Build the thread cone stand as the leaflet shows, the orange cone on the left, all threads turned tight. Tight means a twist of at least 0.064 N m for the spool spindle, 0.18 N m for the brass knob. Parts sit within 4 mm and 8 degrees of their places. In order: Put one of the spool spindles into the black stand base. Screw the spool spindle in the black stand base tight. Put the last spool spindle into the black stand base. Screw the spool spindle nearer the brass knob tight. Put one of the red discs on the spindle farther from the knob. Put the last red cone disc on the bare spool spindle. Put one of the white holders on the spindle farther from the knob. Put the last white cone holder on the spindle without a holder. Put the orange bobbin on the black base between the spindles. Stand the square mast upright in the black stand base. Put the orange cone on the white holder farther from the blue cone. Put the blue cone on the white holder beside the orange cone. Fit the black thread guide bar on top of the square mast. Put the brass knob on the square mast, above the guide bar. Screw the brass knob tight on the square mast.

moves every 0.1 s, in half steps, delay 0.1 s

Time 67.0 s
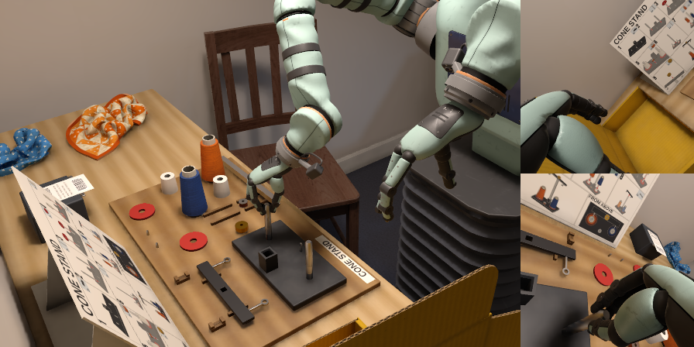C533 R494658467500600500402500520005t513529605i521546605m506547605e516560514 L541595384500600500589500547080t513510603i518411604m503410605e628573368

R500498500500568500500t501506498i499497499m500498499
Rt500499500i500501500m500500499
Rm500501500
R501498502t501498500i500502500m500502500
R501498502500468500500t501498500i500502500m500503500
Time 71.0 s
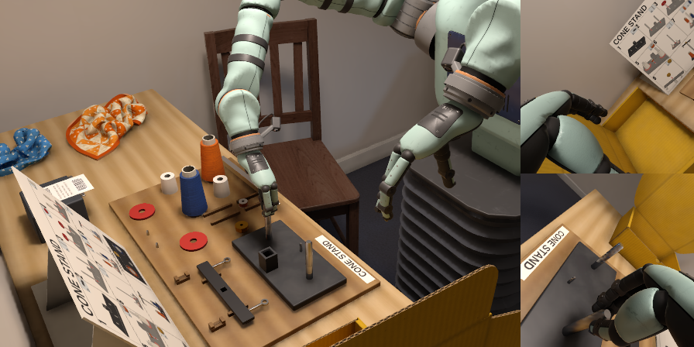C533 R494658467500600500534500406005t512530604i520548605m505547605e507565538 L541595384500600500589500547080t513510603i518411604m503410605e628573368

R503498501499600498500
R502498499500600500500
R502496499501600502500e524480438
R502496499501602502500e511502455
R500498500500602500500e497524467
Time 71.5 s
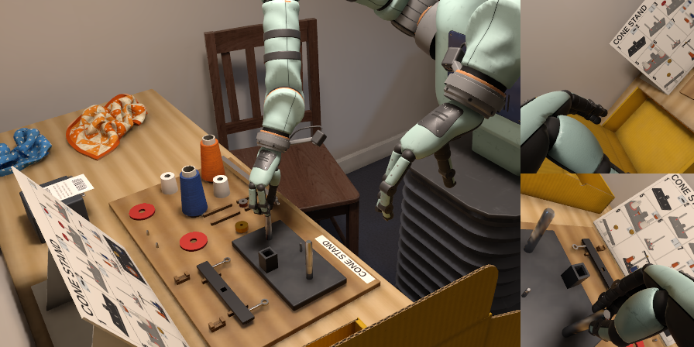C533 R494658467500600499435499424005t512530605i520548605m505547605e513555528 L541595384500600500589500547080t513510603i518411604m503410605e628573368

R500498500500600500500e488540475
R501498502502600499500e492542466
R501498502502600499500
R502498499502600499500
R500498500500600500500
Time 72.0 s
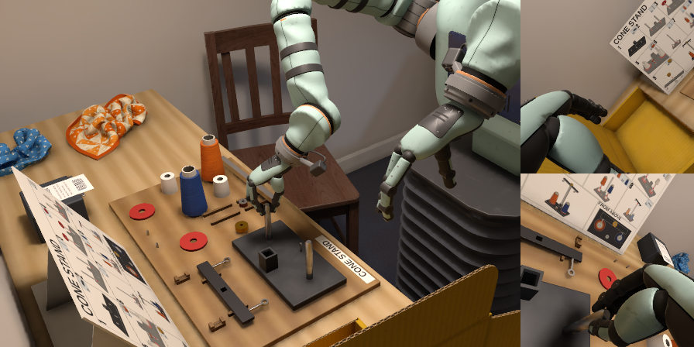C533 R494658467500600500400500510005t512529605i520548605m505546604e514562517 L541595384500600500589500547080t513510603i518411604m503410605e628573368

R500498500500588500500t502510497i499496498m500497499
R500498500500550500500t501502500i500499500m500499500
Rt500499500i500501500m500501500
Rt500498500i500501500
R501498502499486503500t500498500i500502500m500502500
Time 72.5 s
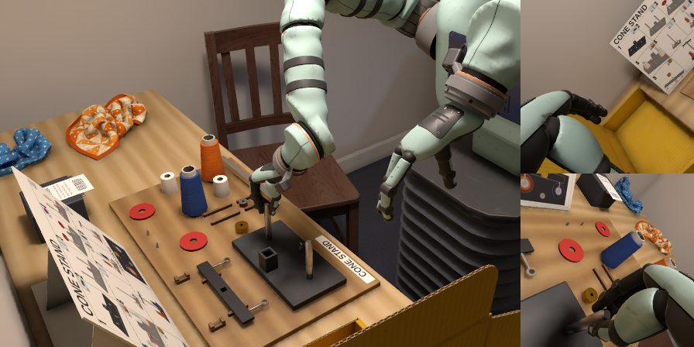C533 R494658467500600500424500565007t512528605i520548606m506547605e519564505 L541595384500600500589500547080t513510603i518411604m503410605e628573368

R501498502499448503500t500498500i500503500m500503500
R501498502500414500500t501497500i500503500m500503500
R502496503500402500500t501498500
R500496504500400500500i500502500
R500498504499400498500t500501500i500501500m500501500
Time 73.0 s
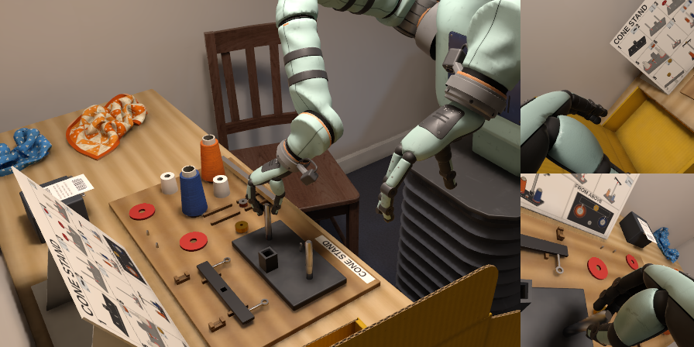C533 R494658466499600500401499515014t512525605i520552605m505551605e515561515 L541595384500600500589500546080t513510603i518411604m503410605e628573368

R501498502499400498500m500501500
R501498502498400501500e478516582
R500498504498400501500m500501501
R502498503499400498500
R499498503499400498500
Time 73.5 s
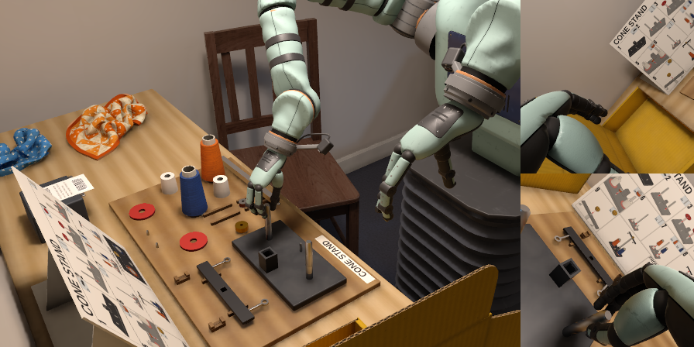C533 R494658467499600500431500427014t512526605i520553605m505552605e507564538 L541595384500600500589500547080t513510603i518411604m503410605e628573368

R498496501497400499500
R499494498498400501500e519476436
R499494498498400501500e504508451
R501496502500400500500e487540477
R500498504502402499500e477560488
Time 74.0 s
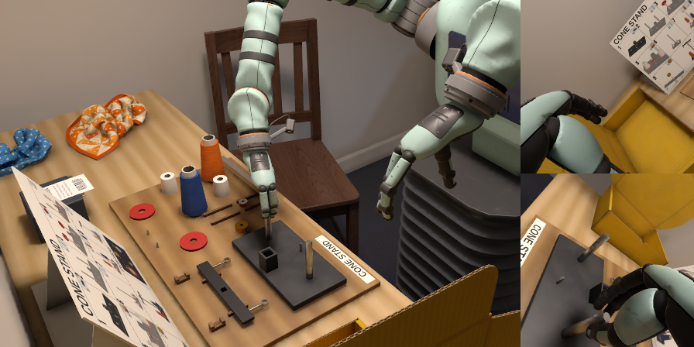C533 R494658466499600499521499402015t512525605i520553605m505553606e510560531 L541595384500600500589500547080t513510603i518411604m503410605e628573368

R500498504502402499500t500501499e478576485
R500498504500402500500e483578470
R499498503501402502500t500506500i500496500m500495500
R501496502501400502500t500505500i500495500m500494500
R505498501500412500500i500494500m500494499
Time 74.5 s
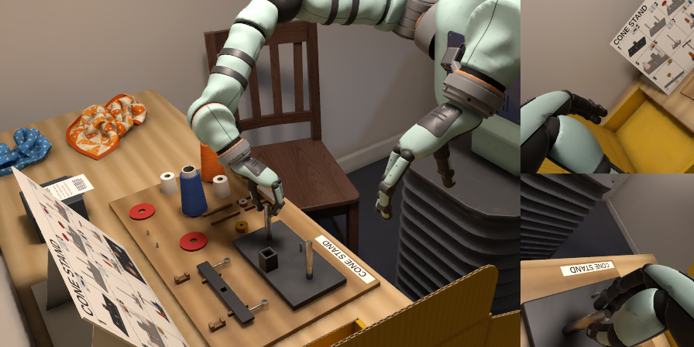C533 R493658467499600499591500460013t512527604i520552605m506552606e507576524 L541595384500600500589500547080t513510603i518411604m503410605e628573368

R505496501502452499500t500504500i500494500m500499499
R504498502t500505499i499498499m500498499
R502498503500498500500t501511496i499496498m500496498
Rt501512496
Rt501512496i499495498m499495498
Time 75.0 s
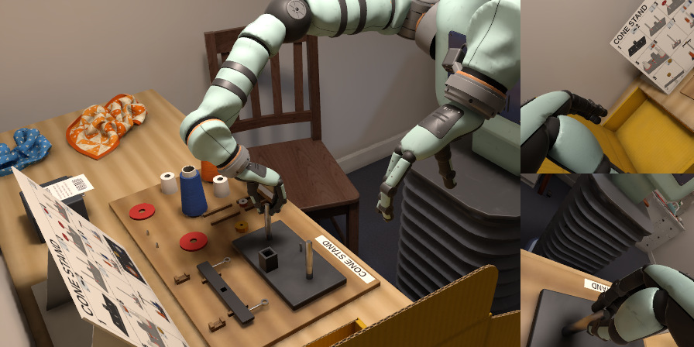C533 R494658466500600500600500500006t513529605i520549606m506548605e509581515 L541595384500600500589500547080t513510603i518411604m503410605e628573368

R504498502500514500500t501512496i499494498m499494498
R503498505500552500500i499495498m499495498e480498553
R503498505500584500500
R503498505500598500500t501513496i498495498
R504496502500602500500t502514495i498494498m500496498
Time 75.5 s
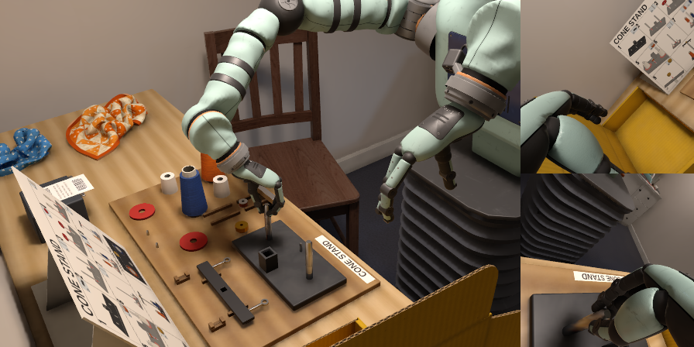C533 R494659466500600500596500474004t512530605i521548605m505546605e506579525 L541595384500600500589500546080t513510603i518411604m503410605e628573368

R504496502498602501500t502515495i498493498m500494498
R504498502497602499500
R503498501499600498500t503515495
R503498501499600498500
R504498500499602498500
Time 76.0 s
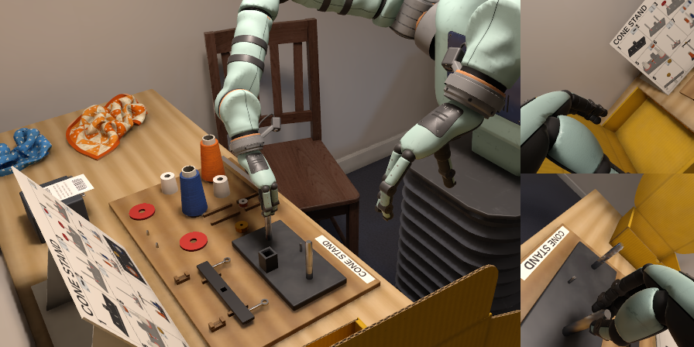C533 R494659467500600500525500403004t511530605i520548605m505546605e506567540 L541595384500600500589500547080t513510603i518411604m503410605e628573368

R503498498500602500500
R502498499500602500500e537452424
R502498499500600500500e526478437
R500498500501600502500e513500454
R501498502503602501500e501520465
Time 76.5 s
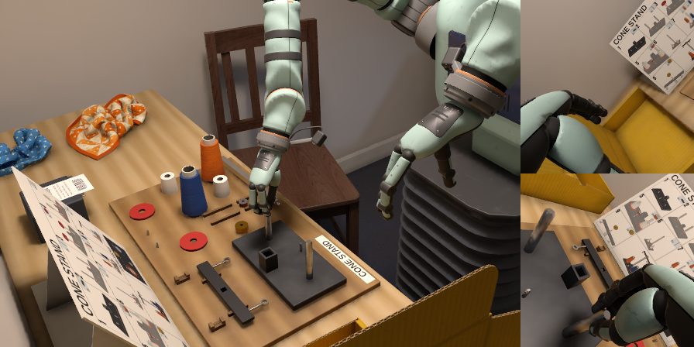C533 R494658466500600498435499424004t511529605i520547605m505546605e514554526 L541595384500600500589500547080t513510603i518411604m503410605e628573368

R501500502502602499500e490538474
R501500502502600499500e493538467
R501498502502600499500
R501498502500602500500t505516495m500496498
R501498502500602500500
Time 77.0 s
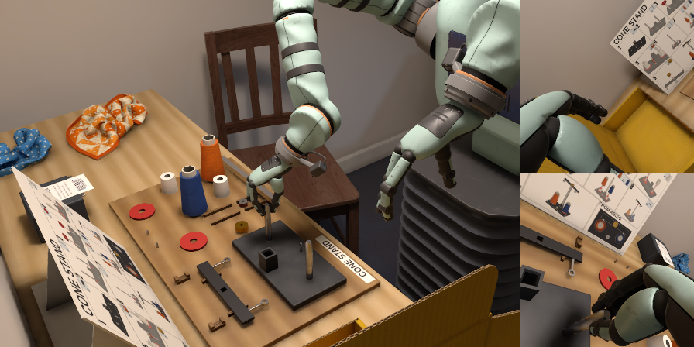C533 R494659467500600500400500510004t511530605i520547605m505546605e515560516 L541595384500600500589500547080t513510603i518411604m503410605e628573368

R501498502500588500500t503511497i499496499m500497499
R501500502500548500500t500502500i500499500m500499500
Rt499499500i500500499m500500499
Rt500498500i500501500m500501500
R501498502500486500500t500498500i500502500m500502500
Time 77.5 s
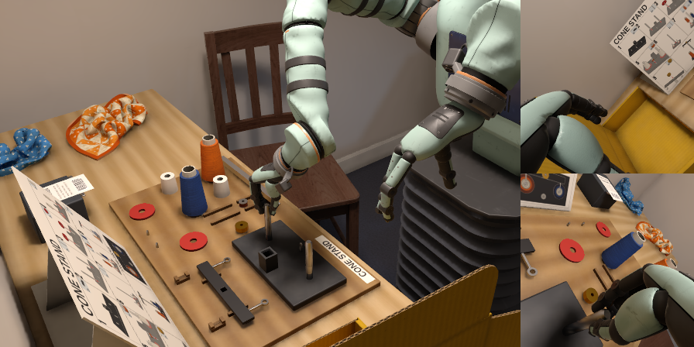C533 R494659467500600500423500564006t511529605i520548606m505547606e520563504 L541595384500600500589500547080t513510603i518411604m503410605e628573368

R501498502501448502500t500497499i500503500m500503500
R499498503499416503500t501496500i500504500m500506500
R500498504500402500500t501498500m500506500e460498576
R502498503499400498500t502500500i500502500m500503500e445526601
R501496502497400499500
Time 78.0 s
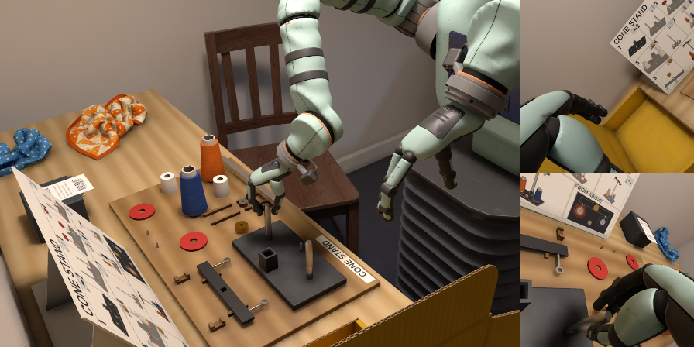C533 R494659467500600500401500515015t511525605i520552606m505552606e515561514 L541595384500600500589500547080t513510603i518411604m503410605e628573368

R499496503498400501500
R500498504500400500500
R502498503500400500500e489508569
R501496502497400499500
R500496500497400499500e511470496
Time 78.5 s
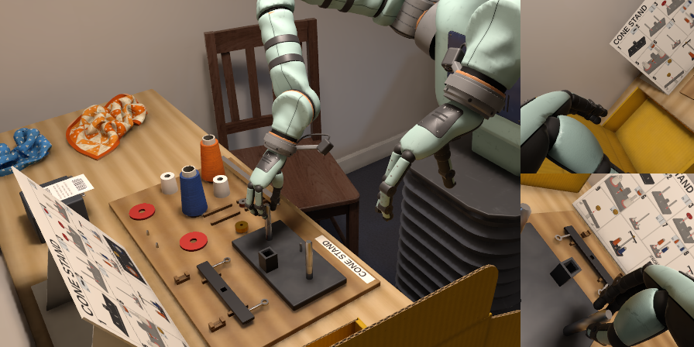C533 R494659467500600501424500435015t512526605i520553605m505553606e507566539 L541595384500600500589500547080t513510603i518411604m503410605e628573368

R497496499497400499500
R498494501498400501500e521472428
R500494500498402501500e504508451
R501496502502402499500e489538476
R500498504502400499500e479558487
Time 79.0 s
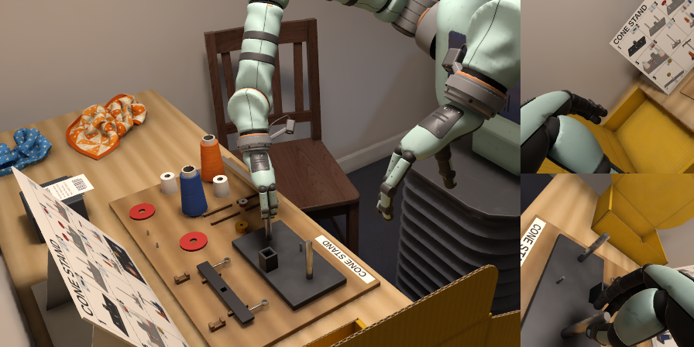C533 R494659466499600499520499402015t513525605i520553605m505553606e510560531 L541595384500600500589500547080t513510603i518411604m503410605e628573368

R500498504500400500500e479574487
R500498504500402500500e487572468
R502498503503402501500t500506500i500496500m501496500e498566448
R503496501503400501500t500507500i500494500m501494500
R503498501500414500500
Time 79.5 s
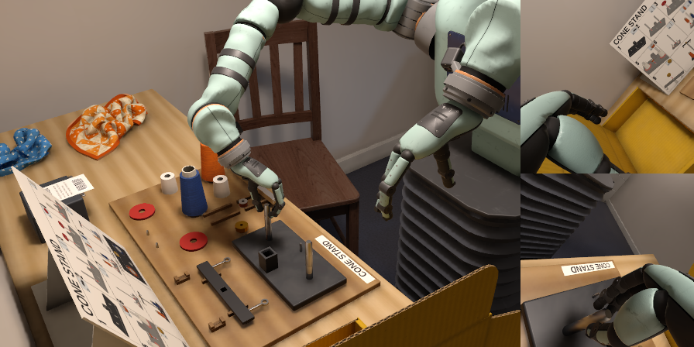C533 R493659467500600499587500452015t513526605i520553605m505553606e507576524 L541595384500600500589500547080t513510603i518411604m503410605e628573368

R504496500500452500500t500503500i500494500m500499500
Rt500506498i499497499m499497498
Rt500512496i498496498m499496498
Rt500514495i498496498m499495498
Rt500511496i499496498m500497498
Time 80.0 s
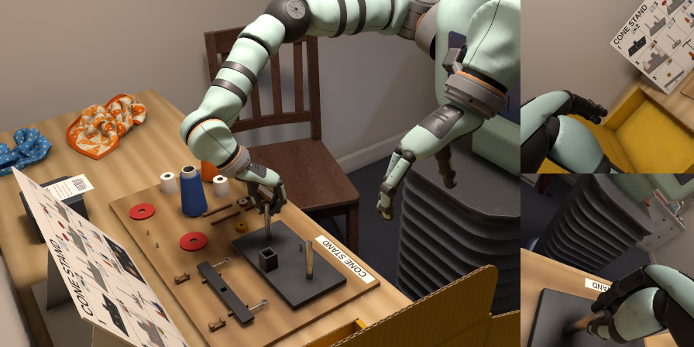C533 R493659467500600500600500499006t513530605i520548606m505548605e509581515 L541595384500600500589500547080t513510603i518411604m503410605e628573368

R504496502500502500500t501511496i499495498m500496498
R504496502500530500500t501513495i499494498
R504498502500570500500m500495498
R504496502500594500500t501514495
R504496502499600498500i498494497
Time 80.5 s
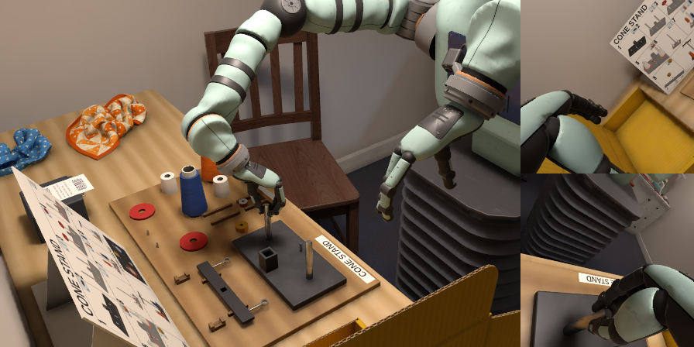C533 R493659467499600500597501474005t513530605i520548605m505548605e507579521 L541595384500600500589500546080t513510603i518411604m503410605e628573368

R504496502497602499500
R503496501500600500500
R503496501500600500500
R503496501500600500500
R502496499499600498500
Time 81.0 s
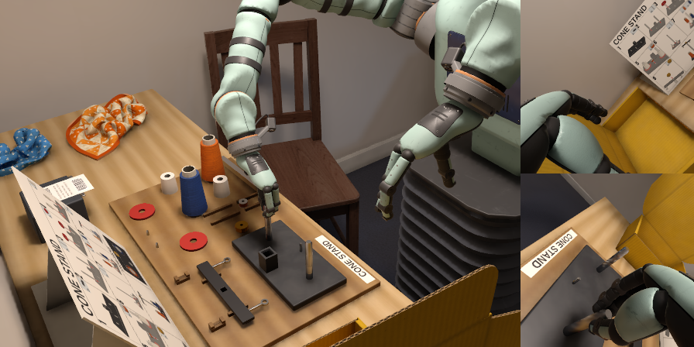C533 R494659467500600500534500406005t512530605i520548605m505548605e506568539 L541595384500600500589500547080t513510603i518411604m503410605e628573368

R502498499500600500500
R502498499500600500500
R502496499500600500500e530468435
R499496498501600502500e519490445
R497498499501600502500e507508459
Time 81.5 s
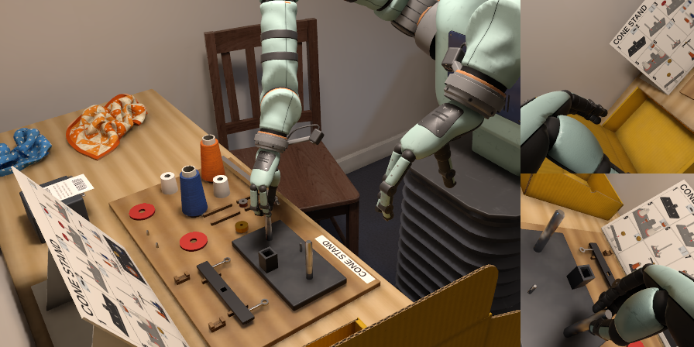C533 R494659467501600499442499419005t512530605i520548605m505548605e513555528 L541595384500600500589500547080t513510603i518411604m503410605e628573368

R500498500501598502500e493530472
R500498500502598499500e488542475
R498498501502600499500t502515494e500534456
R499498503500600500500
R501498502500600500500
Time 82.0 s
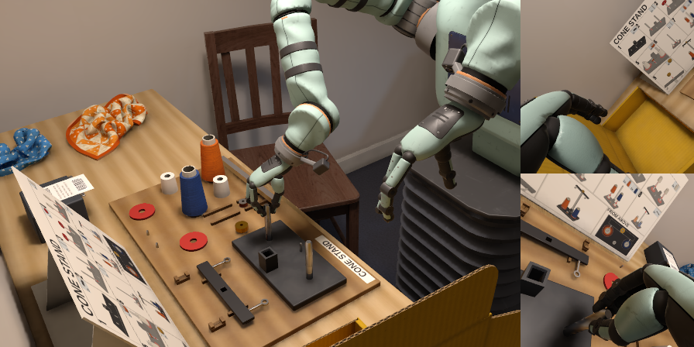C533 R494659467500600500400500501005t512530605i520548605m505547605e513561519 L541595384500600500589500547080t513510603i518411604m503410605e628574368

R501498502500600500500t502514496i499495499m500497499
R501498502500570500500t501506498i500498499m500498499
Rt500499500i500500499m500499500
R499498503t500498500i500501500m500501500
Rt500498500i500502500m500502500
